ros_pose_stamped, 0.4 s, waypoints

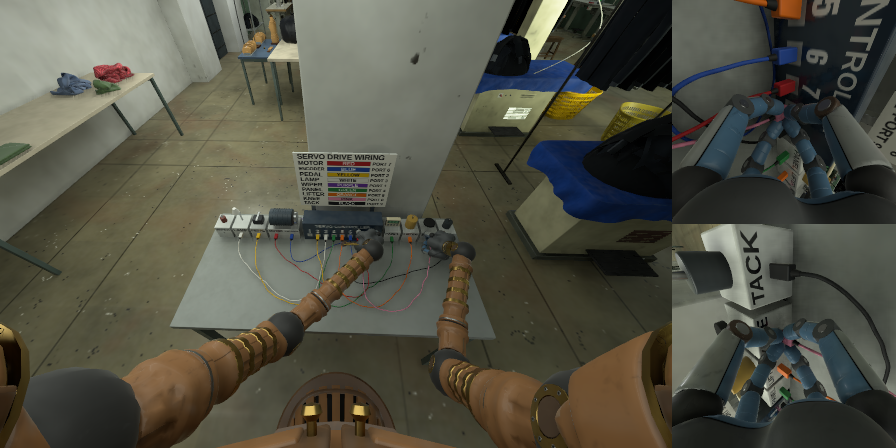R 769 -463 54, 70 2 -72, -50 74 -46, 12, tips 0 -14 174, 17 -5 176, -5 17 176, -12 0 173. L 780 -155 54, 70 -6 -71, 54 70 47, 11, tips 0 13 174, 18 4 176, -4 -17 176, -10 -1 173. Base. Head 0 50. Camera 112 -3 973, 64 0 -77, 0 -100 0
right_pose: {position: {x: 0.7685, y: -0.4632, z: 0.0540}, orientation: {x: -0.339, y: 0.862, z: -0.126, w: 0.354}}
right_gripper: {position: 0.0118}
right_thumb: {thumb_x: 0.0000, thumb_y: -0.0141, thumb_z: 0.1743}
right_index: {index_x: 0.0165, index_y: -0.0047, index_z: 0.1759}
right_middle: {middle_x: -0.0047, middle_y: 0.0173, middle_z: 0.1759}
right_ring: {ring_x: -0.0115, ring_y: -0.0002, ring_z: 0.1725}
left_pose: {position: {x: 0.7800, y: -0.1550, z: 0.0540}, orientation: {x: 0.367, y: 0.850, z: 0.120, w: 0.359}}
left_gripper: {position: 0.0106}
left_thumb: {thumb_x: 0.0000, thumb_y: 0.0130, thumb_z: 0.1742}
left_index: {index_x: 0.0179, index_y: 0.0044, index_z: 0.1760}
left_middle: {middle_x: -0.0039, middle_y: -0.0172, middle_z: 0.1763}
left_ring: {ring_x: -0.0104, ring_y: -0.0008, ring_z: 0.1733}
base: {forward: 0.0000, left: 0.0000, turn_left: 0.000}
head: {pan: -0.001, tilt: 0.872}

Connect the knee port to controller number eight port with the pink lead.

right_pose: {position: {x: 0.7714, y: -0.4625, z: 0.0535}, orientation: {x: -0.334, y: 0.857, z: -0.131, w: 0.371}}
right_gripper: {position: 0.0000}
right_thumb: {thumb_x: 0.0000, thumb_y: -0.0086, thumb_z: 0.1708}
right_index: {index_x: 0.0010, index_y: 0.0003, index_z: 0.1664}
right_middle: {middle_x: 0.0003, middle_y: 0.0018, middle_z: 0.1664}
right_ring: {ring_x: -0.0040, ring_y: -0.0002, ring_z: 0.1675}
left_pose: {position: {x: 0.7830, y: -0.1552, z: 0.0529}, orientation: {x: 0.363, y: 0.843, z: 0.123, w: 0.377}}
left_gripper: {position: 0.0000}
left_thumb: {thumb_x: 0.0000, thumb_y: 0.0065, thumb_z: 0.1707}
left_index: {index_x: 0.0004, index_y: 0.0004, index_z: 0.1665}
left_middle: {middle_x: 0.0003, middle_y: 0.0013, middle_z: 0.1661}
left_ring: {ring_x: 0.0004, ring_y: 0.0001, ring_z: 0.1670}
base: {forward: 0.0009, left: -0.0001, turn_left: 0.001}
head: {pan: 0.007, tilt: 0.876}
